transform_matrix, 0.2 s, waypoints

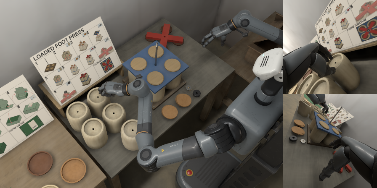R 468 -342 201, 11 13 -98, 60 78 17, 96, tips 17 -13 122, 29 107 123, 6 107 124, -13 40 66. L 669 308 180, 38 24 -89, -74 -50 -45, 29, tips 17 -24 123, 26 -69 124, 6 -69 124, -13 -40 66. Base. Camera 0 740 1399, 37 -38 -84, -72 -70 0
right matrix: -0.789 0.604 0.112 0.468 0.614 0.778 0.134 -0.342 -0.006 0.174 -0.985 0.201; gripper: 0.096; thumb: 0.017 -0.013 0.122; index: 0.029 0.107 0.123; middle: 0.006 0.107 0.124; ring: -0.013 0.040 0.066
left matrix: 0.558 -0.740 0.375 0.669 -0.830 -0.502 0.245 0.308 0.007 -0.448 -0.894 0.180; gripper: 0.029; thumb: 0.017 -0.024 0.123; index: 0.026 -0.069 0.124; middle: 0.006 -0.069 0.124; ring: -0.013 -0.040 0.066
base: 0.000 0.000 0.000

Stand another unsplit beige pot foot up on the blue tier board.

right matrix: -0.789 0.605 0.111 0.468 0.615 0.777 0.134 -0.342 -0.005 0.174 -0.985 0.201; index: 0.029 0.108 0.123
left matrix: 0.562 -0.737 0.375 0.669 -0.827 -0.504 0.247 0.309 0.007 -0.449 -0.893 0.180; gripper: 0.028; thumb: 0.017 -0.025 0.123; index: 0.026 -0.069 0.125; middle: 0.006 -0.070 0.124
